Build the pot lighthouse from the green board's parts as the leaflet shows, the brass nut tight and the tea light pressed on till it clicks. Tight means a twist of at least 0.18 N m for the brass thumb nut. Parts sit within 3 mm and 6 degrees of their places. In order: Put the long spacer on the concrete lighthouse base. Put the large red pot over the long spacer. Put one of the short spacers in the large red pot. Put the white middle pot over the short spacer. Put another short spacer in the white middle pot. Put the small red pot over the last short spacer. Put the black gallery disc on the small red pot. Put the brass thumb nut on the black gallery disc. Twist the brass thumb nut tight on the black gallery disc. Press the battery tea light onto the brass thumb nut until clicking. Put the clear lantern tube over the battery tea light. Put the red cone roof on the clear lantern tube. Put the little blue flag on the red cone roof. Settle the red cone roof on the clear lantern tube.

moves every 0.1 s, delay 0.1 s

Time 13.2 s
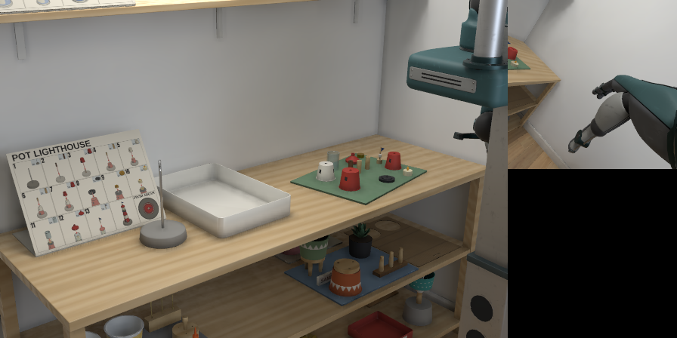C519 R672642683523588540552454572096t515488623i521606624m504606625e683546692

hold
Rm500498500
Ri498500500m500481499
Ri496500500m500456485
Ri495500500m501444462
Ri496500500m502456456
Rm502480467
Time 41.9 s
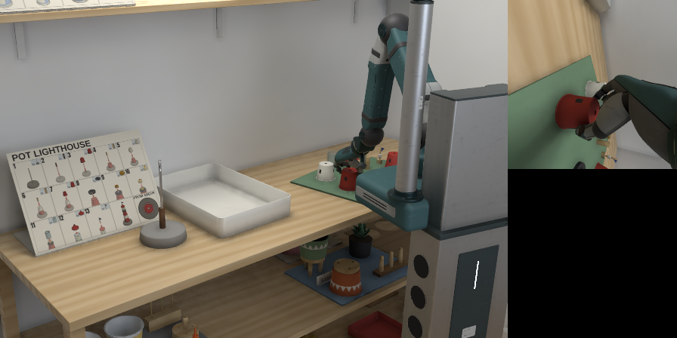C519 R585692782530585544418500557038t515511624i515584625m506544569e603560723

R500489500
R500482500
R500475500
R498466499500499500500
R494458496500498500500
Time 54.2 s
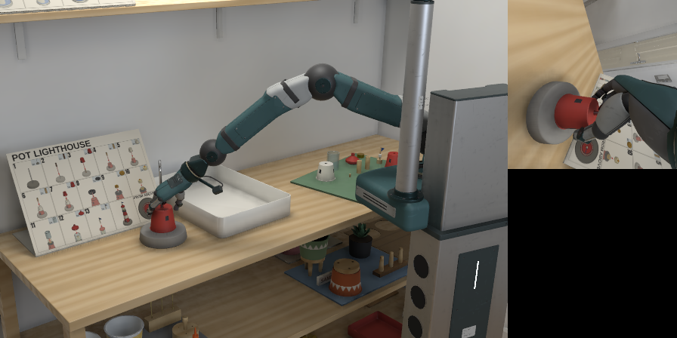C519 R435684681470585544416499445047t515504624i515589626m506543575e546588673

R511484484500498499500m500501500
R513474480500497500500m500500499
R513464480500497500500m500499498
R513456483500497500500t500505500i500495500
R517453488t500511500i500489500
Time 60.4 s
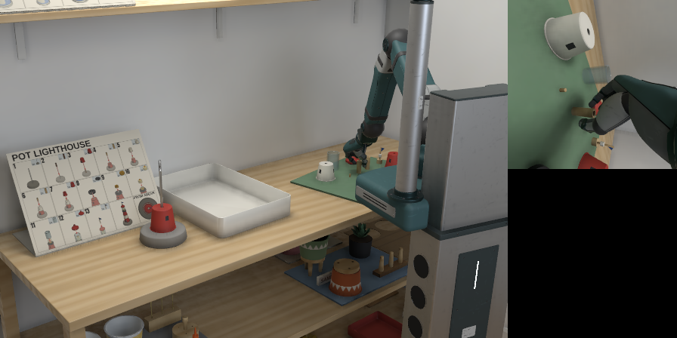C519 R599696820538584539428500569017t515524624i515569625m506544574e610573738

Ri500496500
Rt500504500i500496500
Rt500504500i500496500
Ri500496500
Rt499504500i500495500
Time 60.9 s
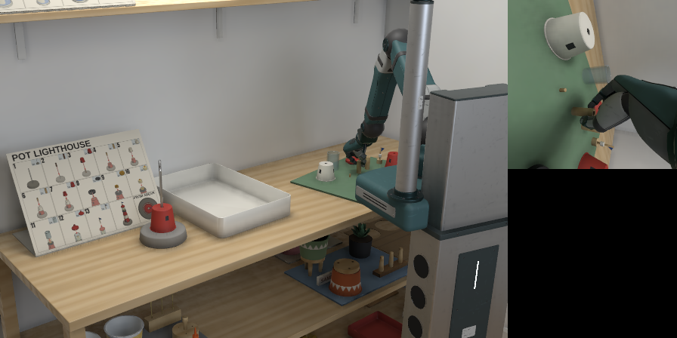C519 R599696820538584539428500569008t516530624i515564625m506544574e610573738

Rt499502500i500497500
Rt500503499i500497499m500500499
Rt501507498i501493498m500500497
Rt501509497i501492497
Rt501510497i501491497m500500497
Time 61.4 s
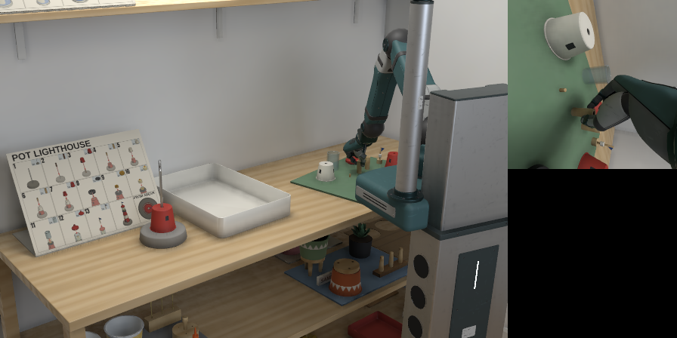C519 R599696820538584539428500569005t515532624i515561625m506544573e610573738

Rm500500497
Rm500500497
Rm500500497
hold
Rm500500497
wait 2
R500495500t502509498m500500497
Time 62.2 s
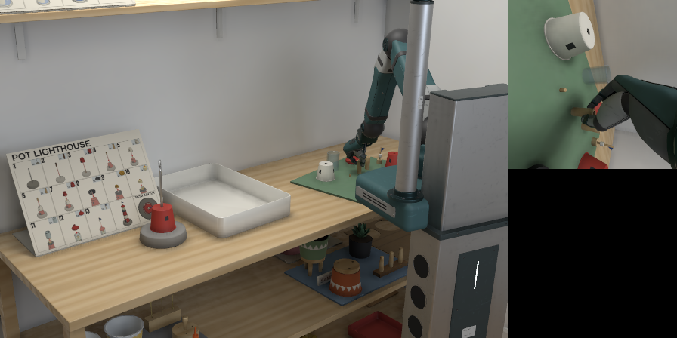C519 R599696820538584539428500569004t515533624i516561625m506544567e610573738

R500489500
R500483500
R499477499i501492498m500501498
R493470493500499500500
R485466487500497500500
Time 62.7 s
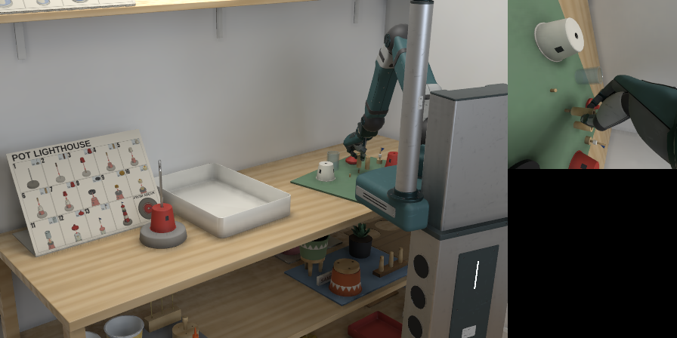C519 R599687819538584540427500569005t516533624i515561625m506545563e611566731

R475473478500494500500
R466481470500492500500
R462486467500491500500
R461487466500491500500
R460488466499490500500
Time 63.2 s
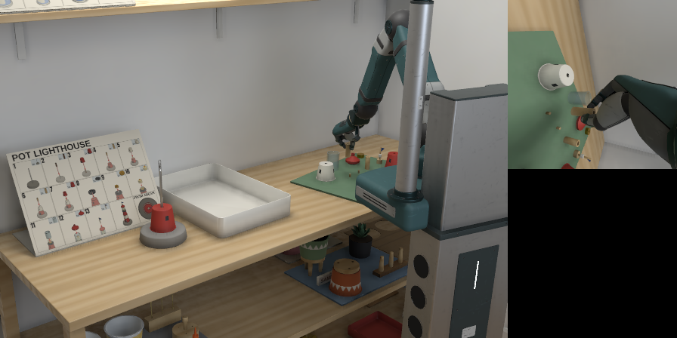C519 R582675805532583545419500558005t516533624i515561625m506545563e606556718

R460488466499490500500
R460488466500490500500
R460487465500489500500
R459487465500489500500
R459488465499489500500
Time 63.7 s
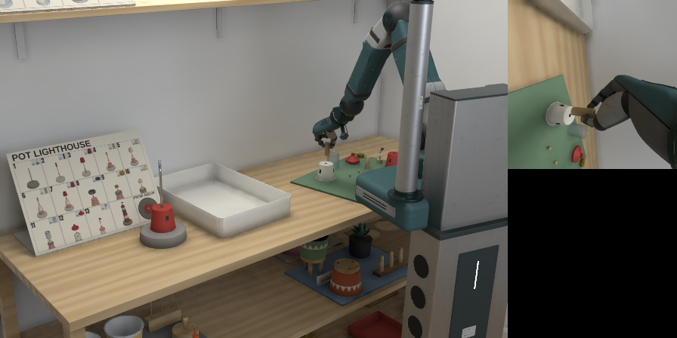C519 R561668787523583550409500541005t516533624i515561625m506545563e602550706

R459488465499489500500
R459488465500489501500
R459487465500489501500
R459487465499488500500
R459487465499488500500
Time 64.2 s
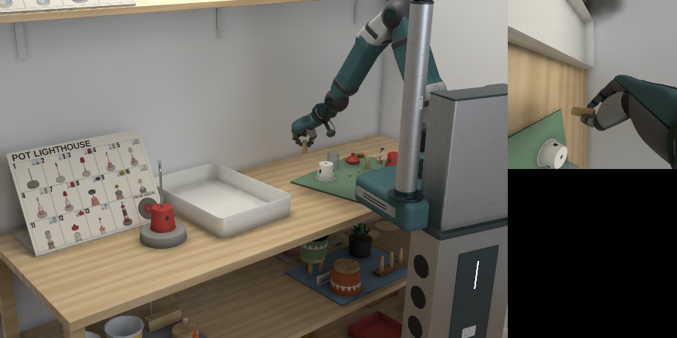C519 R540661769511584554402500521005t516533624i515561625m506545563e600546695

R459488464500488500500
R459487464500488501500
R459487464499489501500
R459488464499489500500
R459488465500489500500
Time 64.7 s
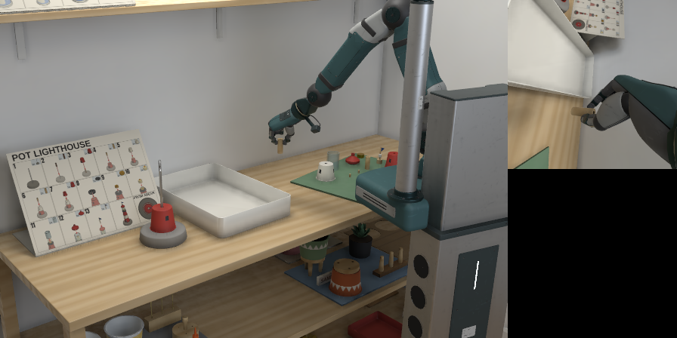C519 R518654751500584555400500500005t516533624i515561625m506545563e597545689

R459487464500489501500
R459487464499490500500
R460488464499490500500
R460488464500490501500
R460487464500490501500
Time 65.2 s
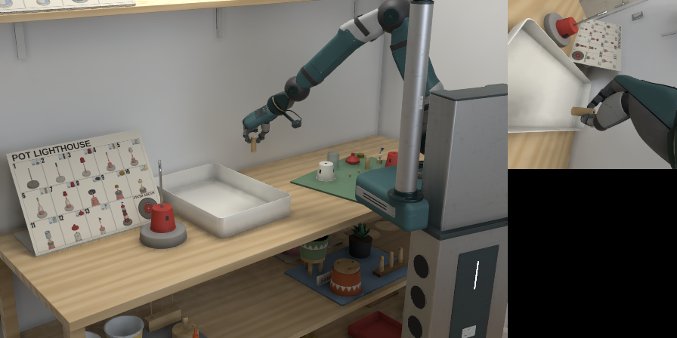C519 R496647733490584554402500481005t516533624i515561625m506545563e592546684

R460487464500491500500
R460487464499491500500
R461487464499492501500
R461487465500492501500
R461488465500492500500
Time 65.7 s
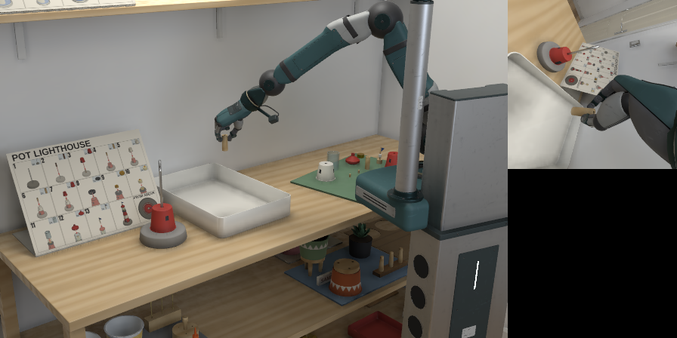C519 R475640715481584551406500465005t516533624i515561625m506545563e583550681

R461488465500493500500
R462487464500493501500
R462487464500493501500
R462488465500494501500
R461491465500494501500
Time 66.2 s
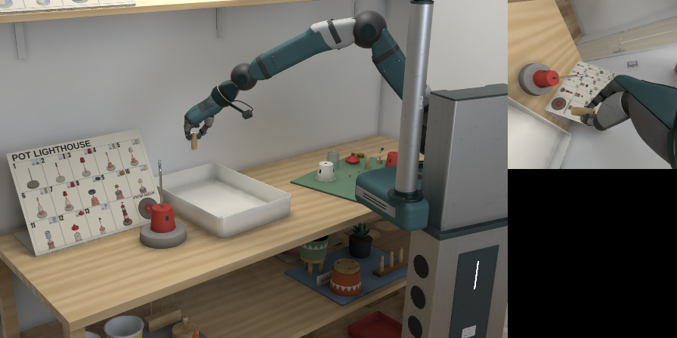C519 R453633697474584548412500452005t516533624i515561625m506545563e571557677

R462494466500494501500
R467498470500495500500
R474502475500496500500
R485506485
R494509493
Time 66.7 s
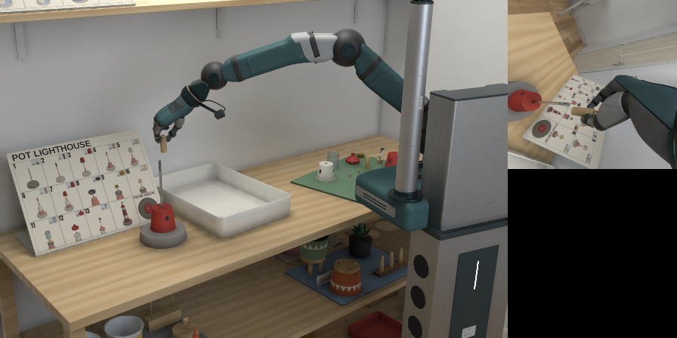C519 R435632682471584545417501445005t516533624i515561625m506545563e559568673

R498506498
R500502499500500501500
hold
R501500500
hold
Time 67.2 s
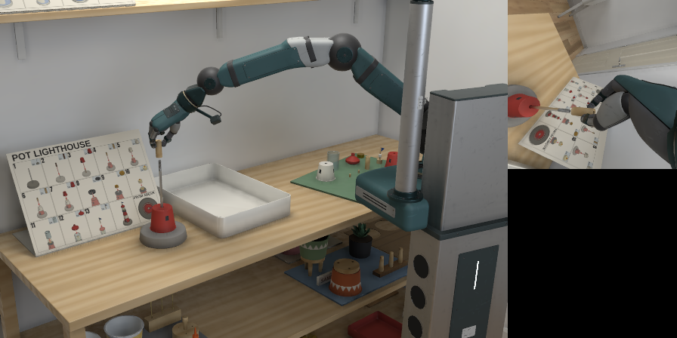C519 R434634681469584545417500444005t516533624i515561625m506545563e559568673

R500502500
R501504500500500501500
R501505501
R501504501
R501505500
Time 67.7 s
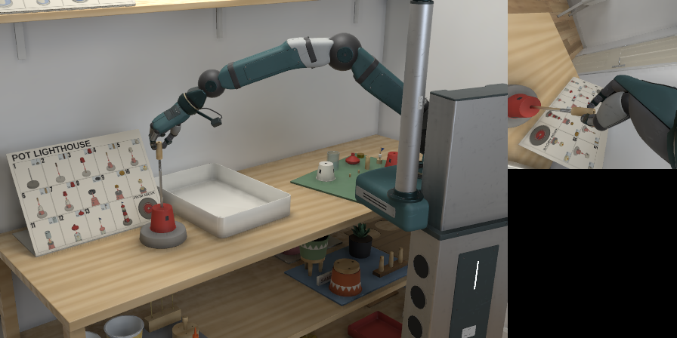C519 R434636681469584545417499444005t516533624i515561625m506545563e559568673

R500505500
R500505500
R500504500
R501504500
R501504500
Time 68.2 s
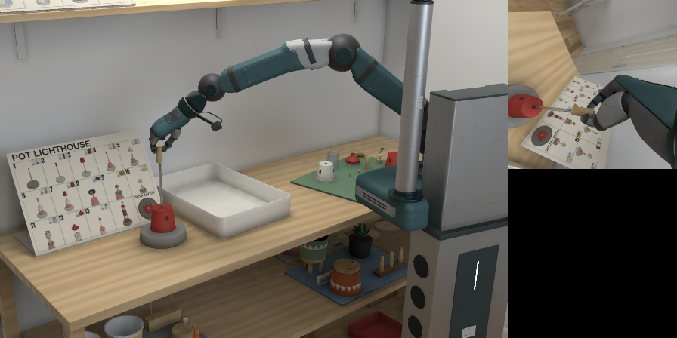C519 R434638681469584545417499444005t516533624i515561625m506545563e558569673

hold
hold
hold
hold
R500506500
R500513500
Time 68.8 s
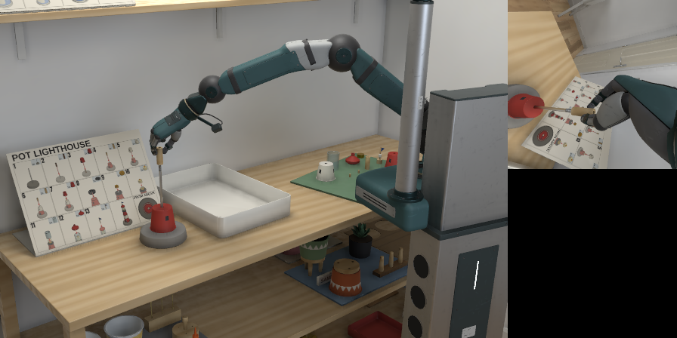C519 R435640681469584545417499444005t516533624i515561625m506545563e558569673

R499522500
R500529500501499500500
R500537500
R500540500
R500540500
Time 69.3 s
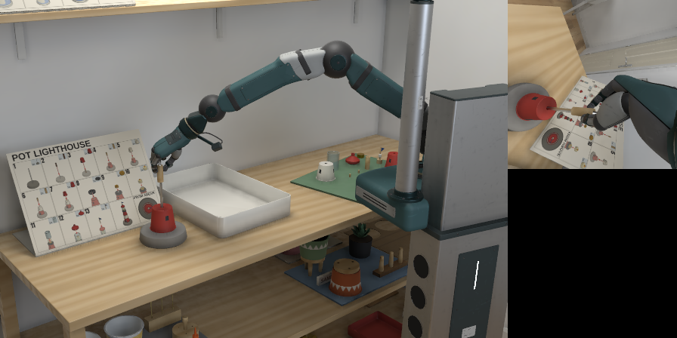C519 R434657681469583546417500444005t516533624i515561625m506545563e553575673

R500535500
R500526500
R500519500
R501514500
R500509500t500507498i501493498
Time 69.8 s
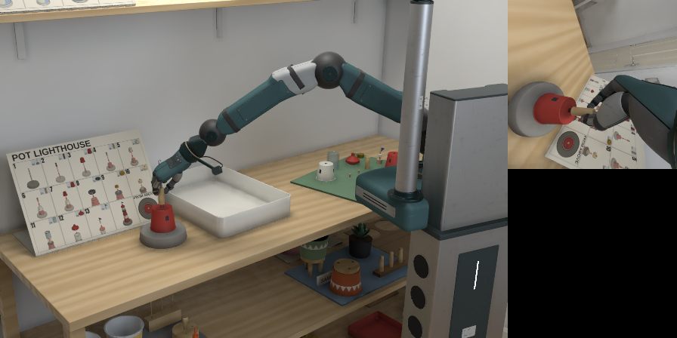C519 R434671681468583546417500444005t516533624i515561625m506545563e549581673

R500505500t500502499i500498499
Rt500499500i500501500
Rt500497500i499503500
Rt501495500i500505500
Rt500494500i500506500m500498503
Rt500496500i500504500m500497505
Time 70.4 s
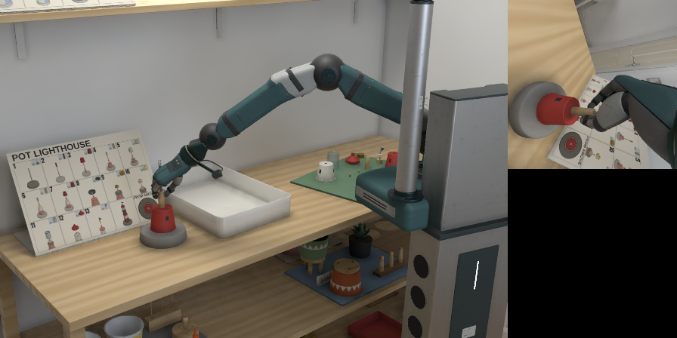C519 R434672681468583546417500444011t516529624i515565625m506545563e549582673

Rt499498500m500500506
Rm500500504
Rm500500503
Ri500499500m500500502
Rm500500502
Rm500500502
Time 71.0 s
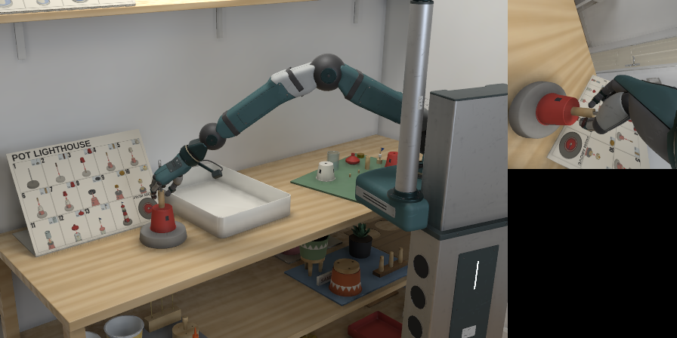C519 R434672681468583546417500444014t515526624i515568626m506543570e549582673

R501499499m500500502
R504495496m500500502
R507490491500499500500m500500502
R511483485500498500500m500500502
R514474481500497500500
R514463481500497500500m500501502
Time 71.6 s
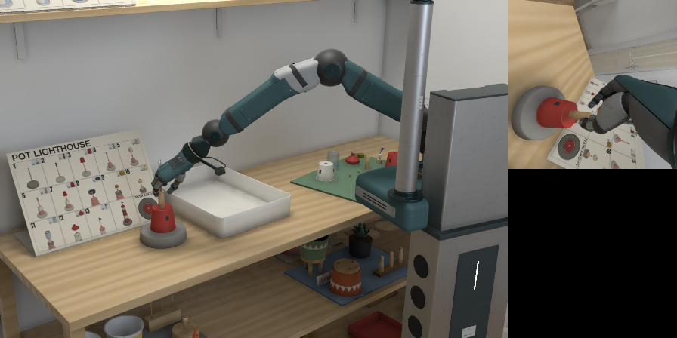C519 R438666676467583545419499442014t515526624i515567625m506543573e554574671

R514455483500498500500t500494500i500506500
R518454489t500482500i500518500
R523458498500500499500t500482500i500519500
R530472514500502499500t500486500
R535489529500505499500
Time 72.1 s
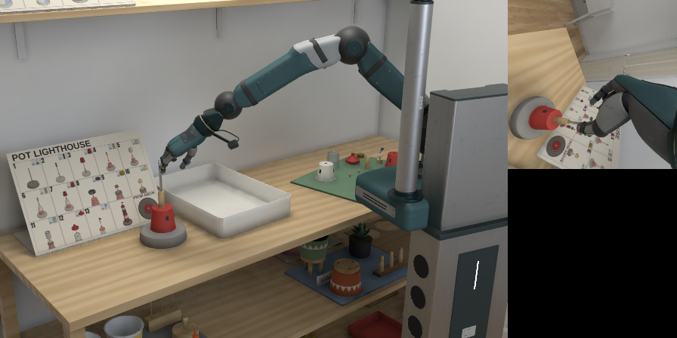C519 R448644671466583544420499439038t515511625i515584626m506544575e568559670

R535502537500507499500
R534508540500507499500
R534511541500508500500
R534511542500508500500
R534510542500509499500
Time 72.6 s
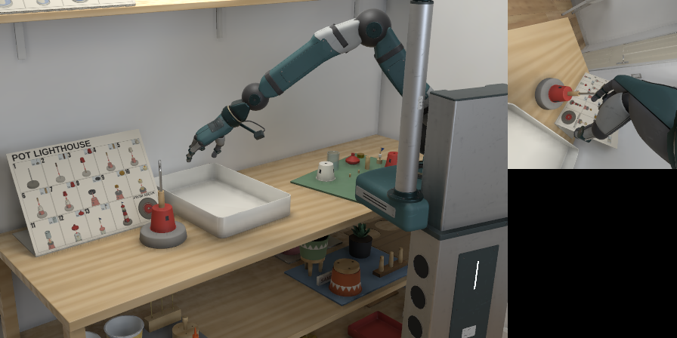C519 R467646690471583547413499450044t515507625i515587626m506544575e580551676

R534510542500509499500
R534510542500509499500
R534510542500509499500
R534510542500510499500
R534510542500510500500
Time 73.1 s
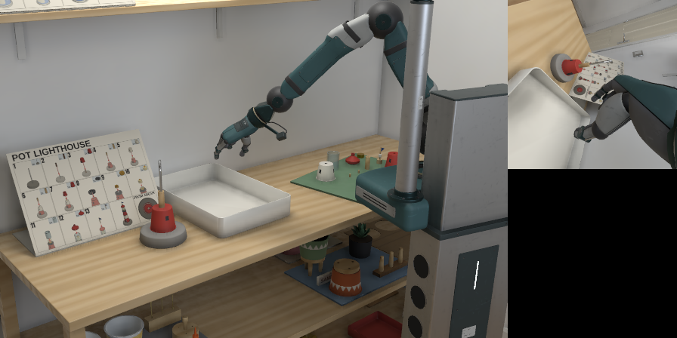C519 R486652712480584551406499465044t515506625i515587626m506544575e587548681

R534510542500510500500
R534510542500510499500
R535510542500511499500
R535510542500511500500
R535509543500511500500
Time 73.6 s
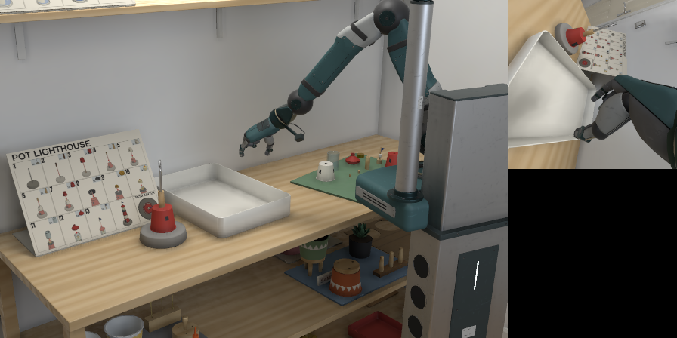C519 R505657733491584553401499485044t515507625i515587626m506544575e592547687

R535510543500512499500
R535510543500512499500
R535510542500512500500
R535510542500512500500
R535510542500512500500
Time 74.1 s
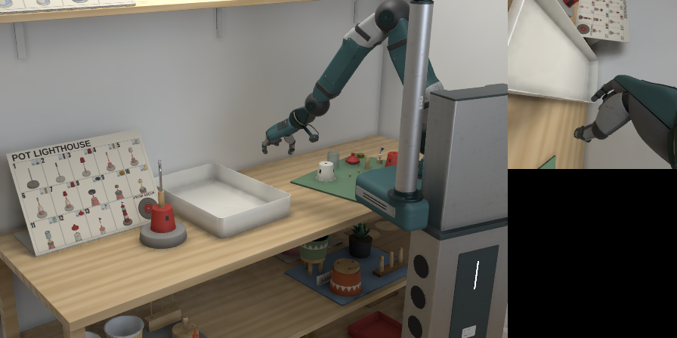C519 R522662753502585553400499505044t515506625i515587626m506544575e594547693

R535510543501512500500
R536510543501511499500
R536510542500511499500
R535509542500512500500
R535509543500512500500
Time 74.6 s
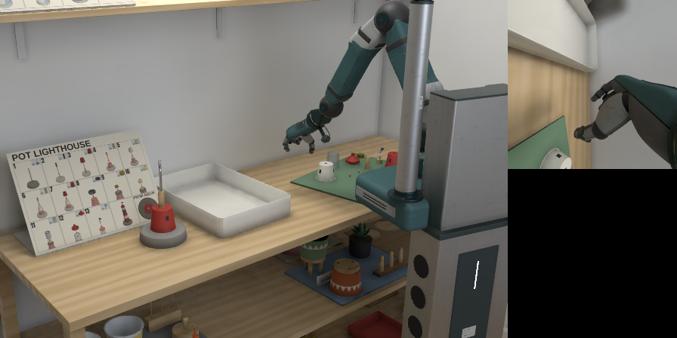C519 R543668776515585551404500528044t515506625i515587626m506544575e597551705

R536511542500511500500
R534514541500510500500
R531518538501509500500
R524524529501507500500
R515527519500504500500
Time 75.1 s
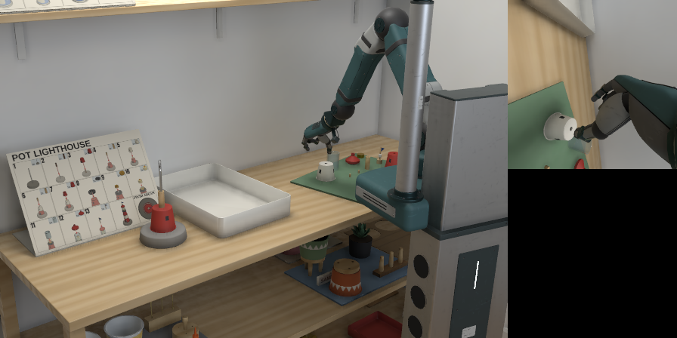C519 R561677797524585547411500546044t515506625i515587626m506544575e598558719

R508522512500502500500
R505515507
R502507503
R501503500500500500500
R500500500
